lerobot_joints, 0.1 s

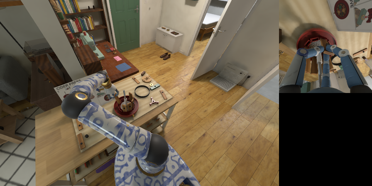R joints -42 62 -63 92 53 55 24, 593 -24 172, 9 -18 -98, 52 -83 20, 10, tips 0 -13 145, 11 4 149, -11 9 146. Torso joints 593. Base. Camera 5 108 855, 55 -36 -75, -55 -83 0
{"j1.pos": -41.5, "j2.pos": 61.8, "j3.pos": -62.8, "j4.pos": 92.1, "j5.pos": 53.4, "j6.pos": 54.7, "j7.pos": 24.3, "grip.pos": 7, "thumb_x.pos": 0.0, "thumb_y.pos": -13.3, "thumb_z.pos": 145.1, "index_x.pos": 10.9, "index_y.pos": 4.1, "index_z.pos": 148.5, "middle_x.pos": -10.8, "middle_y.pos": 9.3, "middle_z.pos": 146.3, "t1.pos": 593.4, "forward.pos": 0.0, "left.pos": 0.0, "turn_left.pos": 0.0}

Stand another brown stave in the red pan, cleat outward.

{"j1.pos": -38.1, "j2.pos": 56.7, "j3.pos": -59.4, "j4.pos": 98.0, "j5.pos": 58.5, "j6.pos": 50.1, "j7.pos": 15.8, "grip.pos": 0, "thumb_x.pos": 0.0, "thumb_y.pos": -10.5, "thumb_z.pos": 143.8, "index_x.pos": 2.6, "index_y.pos": 0.8, "index_z.pos": 144.6, "middle_x.pos": -5.8, "middle_y.pos": 7.2, "middle_z.pos": 144.0, "t1.pos": 593.3, "forward.pos": 0.0, "left.pos": 0.0, "turn_left.pos": 0.0}
